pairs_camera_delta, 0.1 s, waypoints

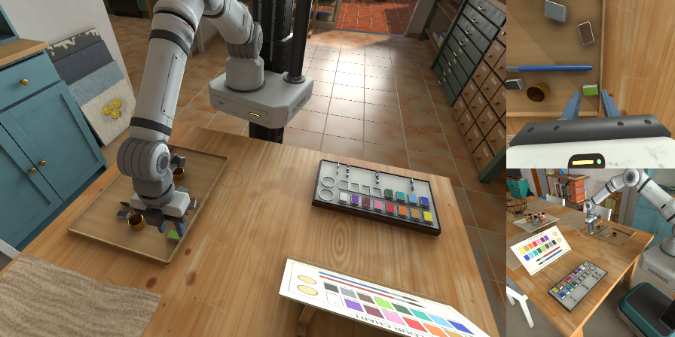R -193 143 610, -1 72 70, 97 16 -16, 38. Camera 574, 1 -72 -70

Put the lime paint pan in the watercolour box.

position x=+0 y=+2 z=+3 rotation rx=+0.0 ry=-0.3 rz=-0.1
